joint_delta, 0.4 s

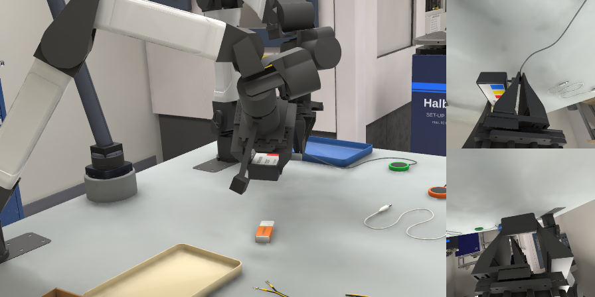R joints 47 35 75 55 46 -63, 307 101 74, -38 61 -70, -88 -47 6, 52. L joints 20 -5 118 57 79 -50, 306 214 75, 9 -23 -97, 94 33 1, 6. Camera 911 -679 392, -64 72 -27, 76 65 -7

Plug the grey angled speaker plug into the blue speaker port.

R500500500500499500490 L503499501500499503494
